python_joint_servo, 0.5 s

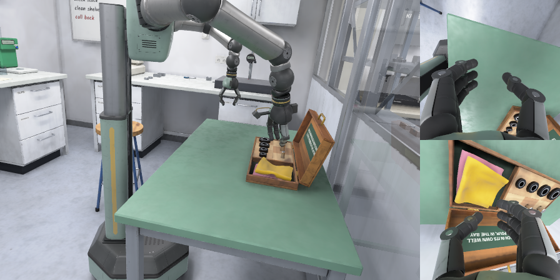R joints 100 69 -123 93 -49 10 21, 548 -421 152, 22 24 -95, -9 97 22, 26, tips 0 -23 145, 23 21 147, 0 21 146, -23 21 146. L joints 94 48 -114 111 -68 -6 -36, 466 245 136, 1 0 -100, 99 -14 1, 46, tips 0 33 145, 23 -31 147, 0 -31 147, -23 -31 147. Torso joints 854. Base. Camera 183 -1344 465, 11 94 -33, 99 -9 8
right.servo_j([1.748, 1.206, -2.139, 1.622, -0.859, 0.171, 0.373])
right.gripper.move(0.026)
right.move_thumb(0.000, -0.023, 0.145)
right.move_index(0.023, 0.021, 0.147)
right.move_middle(0.000, 0.021, 0.146)
right.move_ring(-0.023, 0.021, 0.146)
left.servo_j([1.634, 0.829, -1.995, 1.943, -1.194, -0.101, -0.625])
left.gripper.move(0.046)
left.move_thumb(0.000, 0.033, 0.145)
left.move_index(0.023, -0.031, 0.147)
left.move_middle(0.000, -0.031, 0.147)
left.move_ring(-0.023, -0.031, 0.147)
torso.move(0.854)
base.move(0.000, 0.000, 0.000)

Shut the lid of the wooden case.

right.servo_j([1.823, 1.043, -2.137, 1.617, -0.950, 0.055, 0.207])
right.move_thumb(0.000, -0.022, 0.145)
left.servo_j([1.634, 0.830, -1.995, 1.944, -1.194, -0.102, -0.624])
left.move_index(0.023, -0.030, 0.147)
left.move_middle(0.000, -0.030, 0.147)
